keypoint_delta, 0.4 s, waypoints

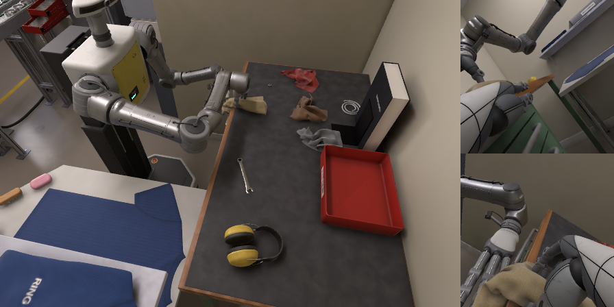R 30 880 1031, -8 100 2, 25 0 97, 46, tips 14 20 134, 24 82 135, 7 82 135, -11 80 131. L -56 1008 1064, 2 77 -64, -2 64 77, 38, tips 31 -105 101, 29 -152 108, 5 -166 110, -19 -156 105. Base. Camera 1820, -1 78 62, 100 1 0

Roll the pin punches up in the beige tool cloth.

R497502501504500514496500485t501508499i501496500m500499500r500500501 L501500500t500501500i500497496m500501501 B500500500
